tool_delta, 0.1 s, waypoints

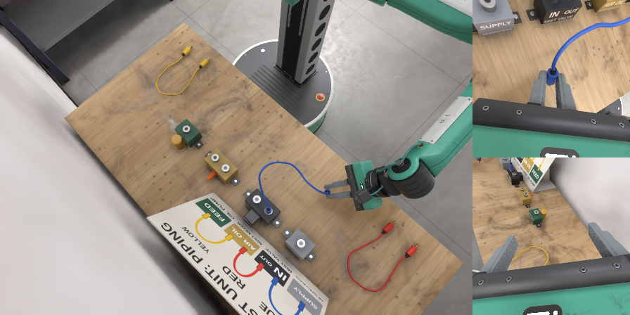R -288 616 671, 10 48 -87, -87 -39 -31, 110. L 191 853 192, -64 76 4, -20 -22 95, 15. Base. Camera 1797, -6 94 32, 100 7 0

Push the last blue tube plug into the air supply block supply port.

R499501500500500500500 L572439500506521517485 B500500500
